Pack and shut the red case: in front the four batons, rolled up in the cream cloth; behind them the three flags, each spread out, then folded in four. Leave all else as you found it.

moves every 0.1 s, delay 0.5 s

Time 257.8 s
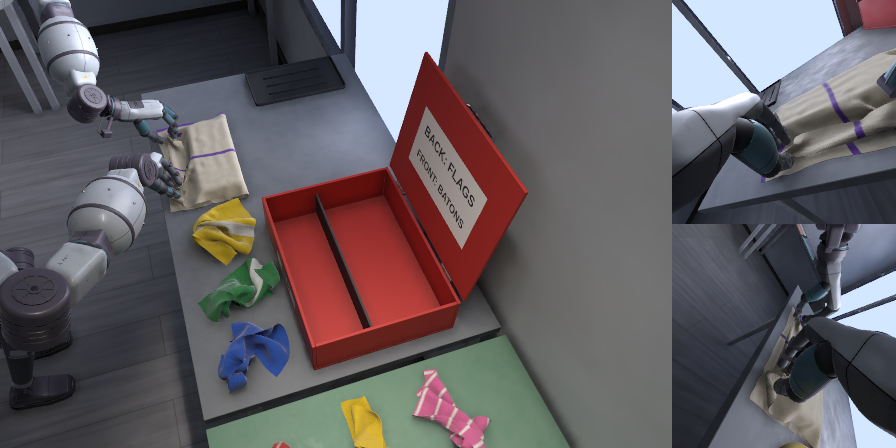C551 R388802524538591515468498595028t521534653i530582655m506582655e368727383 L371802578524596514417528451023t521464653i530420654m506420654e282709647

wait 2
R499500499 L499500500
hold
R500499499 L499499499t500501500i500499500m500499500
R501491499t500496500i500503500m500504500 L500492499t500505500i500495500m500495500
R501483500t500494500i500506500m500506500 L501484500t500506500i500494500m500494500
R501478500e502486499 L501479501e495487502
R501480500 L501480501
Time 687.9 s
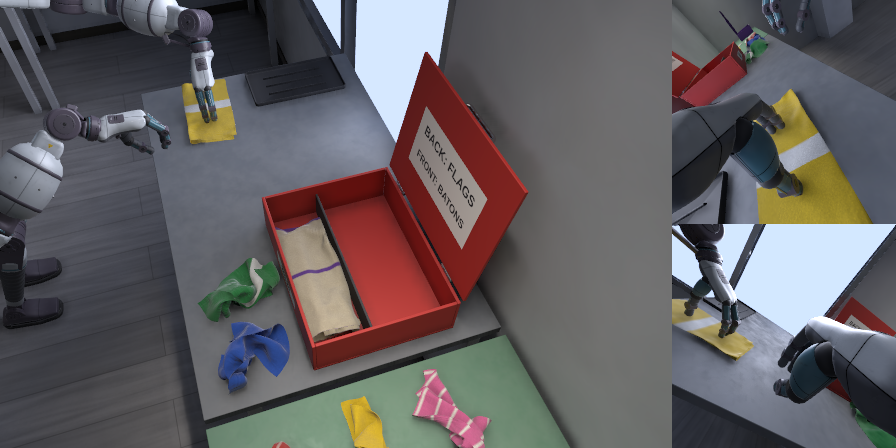C551 R375784548540591514585458530024t521536653i530580655m506580655e271787442 L396806619501600499471501596099t521502653i530382655m506382654e287747682

L497504496501483500500
L497504497501483501500e493496511
L497503497501484501500m499500501
L497503497501484501500
L497504497501483501500
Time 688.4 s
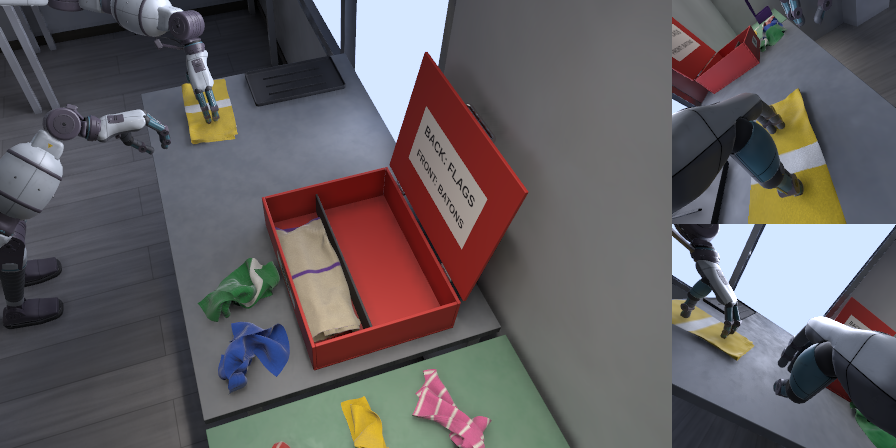C551 R375784548540591514585458530024t521536653i530580655m506580655e271787442 L394806617500600499449501586099t522502653i530382655m507382654e282747688

L497504497501483501500m499501501
L497504497501483501500
L497504497501483501500
L497504497501484501500m499502501
L497504498501490501500t500498501m500502501e500498501
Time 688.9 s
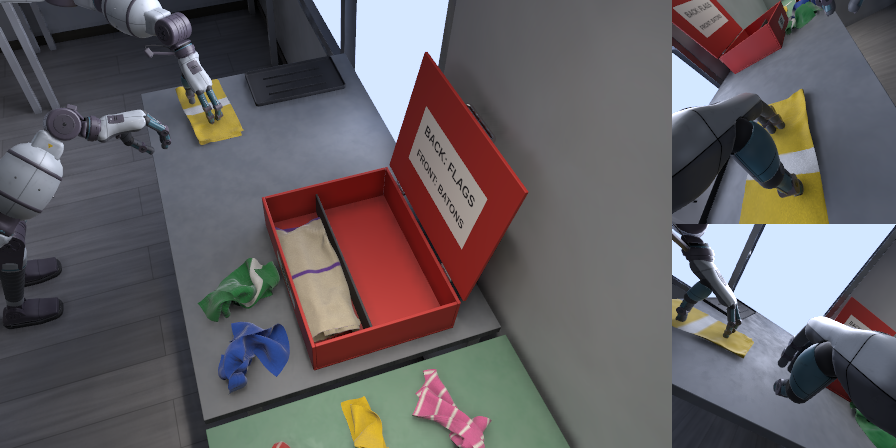C551 R375784548540591514585458530024t521536653i530580655m506580655e271787442 L393806615500600499428501569100t522502653i530382655m506381654e279746693

Lt500494500i500502500m500503500
L500504501t500490501i500505501m501504500
hold
Li500503500m500504500
Lt500500499i500501500
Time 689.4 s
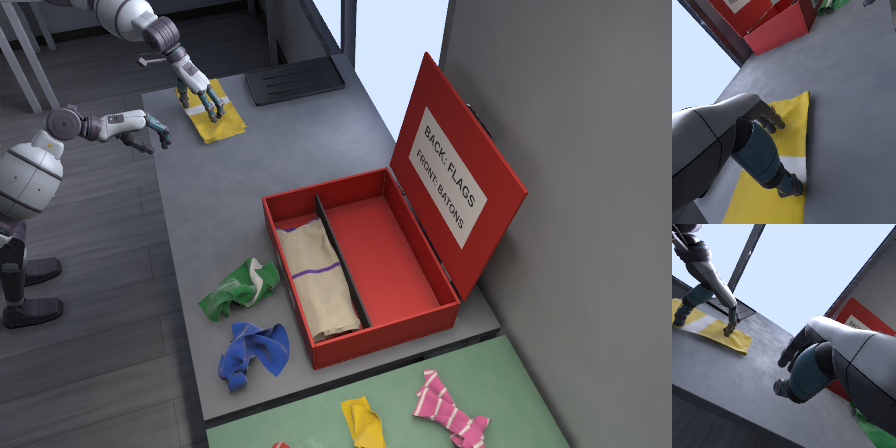C551 R375784548540591514585458530024t521536653i530580655m506580655e271787442 L391806613501600499413501549100t522502654i530382655m505380654e277747695

Lt500502499
hold
Li500501500m500502501
Lt500501500i500501499
Lt500501500i500500499
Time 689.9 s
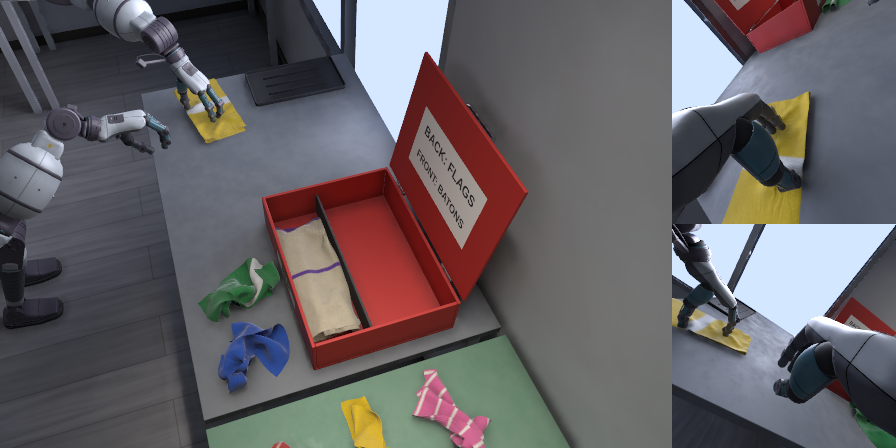C551 R375784548540591514585458530024t521536653i530580655m506580655e271787442 L391806613501600500412501548088t522493654i530385655m506383654e278746695

hold
Lm500502500
L500502500502499504500
L501500500503499507500
L502499499504500509500t500503500
L501498499504500509500t500506500i500496500m500498501
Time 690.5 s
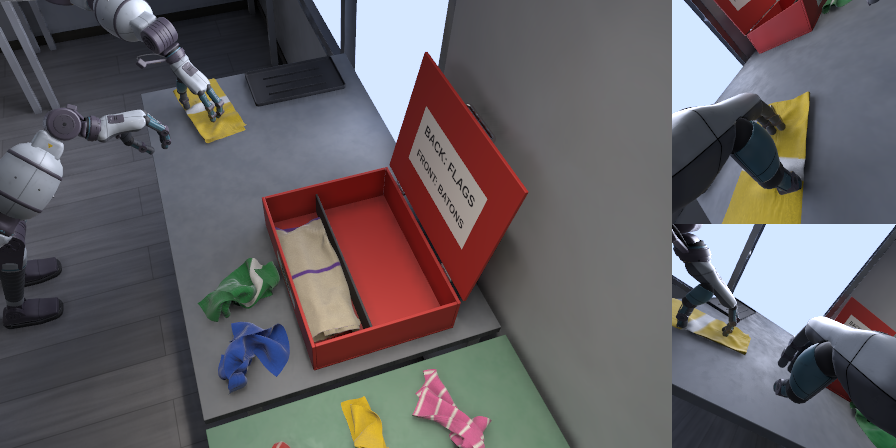C551 R375784548540591514585458530024t521536653i530580655m506580655e271787442 L391806613501600500412501548091t522496653i530386655m506384654e277746695

L499499499503495507500m500497501
L496501498502489504500m500497501
L495503498501486502500
L495503498501485501500m500499501
L495503498501485501500
L495503497501484501500
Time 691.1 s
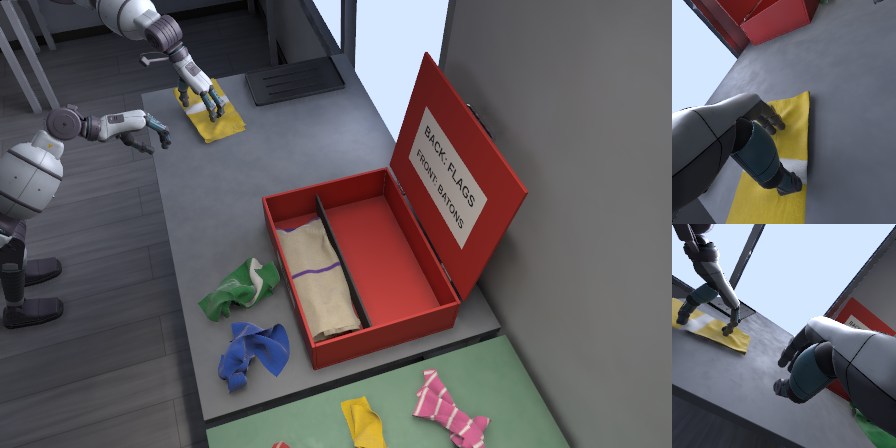C551 R375784548540591514585458530024t521536653i530580655m506580655e271787442 L391805613491600504412490547096t521500654i530383655m506383654e282742691

L495504497500484501500m500502500e502501497
L496504497500484501500
L496503498500485502500m500503500
L497503497501485502500
L497503497501485501500
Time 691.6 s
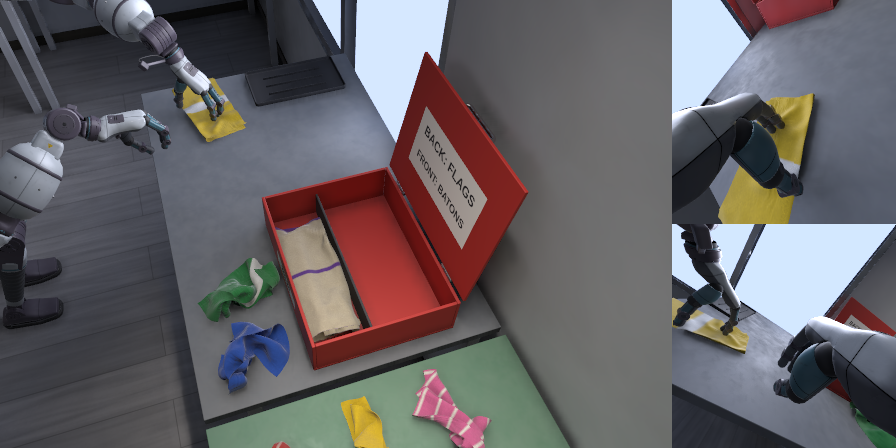C551 R375784548540591514585458530024t521536653i530580655m506580655e271787442 L389804612489599503404489525101t521502653i530382655m506379655e282743691

L498503496500485501500m499502501
L498503498500489501500
L499503499
hold
hold
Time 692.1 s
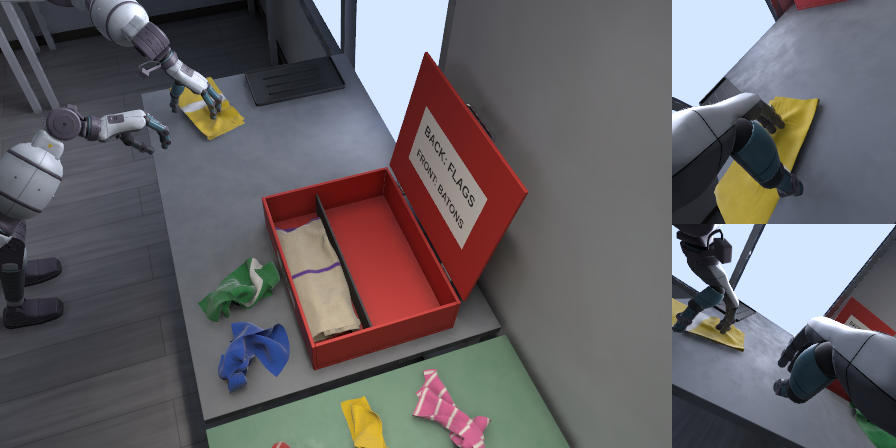C551 R375784548540591514585458530024t521536653i530580655m506580655e271787442 L388805610489599500401489499100t522502653i530382655m506381654e283745689

hold
L498496504500501502500
L497488507500502502500
L496482510499503501500m500500499e496487512
L495482511499505500500m500499499
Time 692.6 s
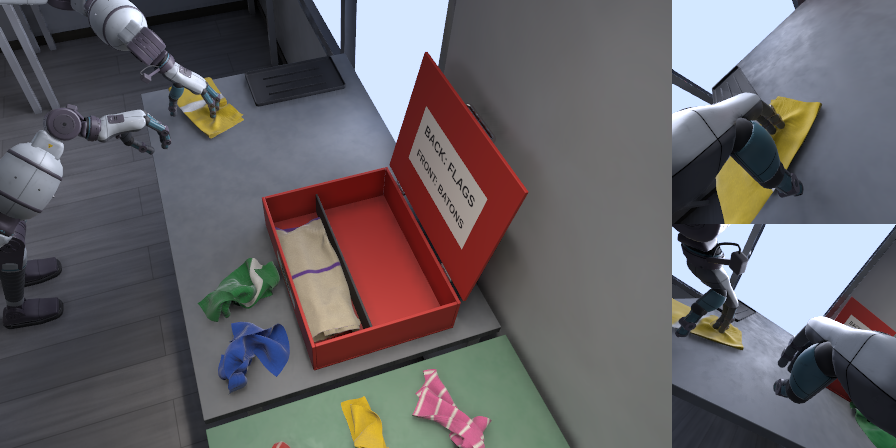C551 R375784548540591514585458530024t521536653i530580655m506580655e271787442 L387805609489599499401489488099t522502653i530382655m506382655e284746687

L492488518500509500500
L489496525500513501500
L487499529500516501500
L487500531499517500500
L487500530499517500500e477493525
L488500530499517501500
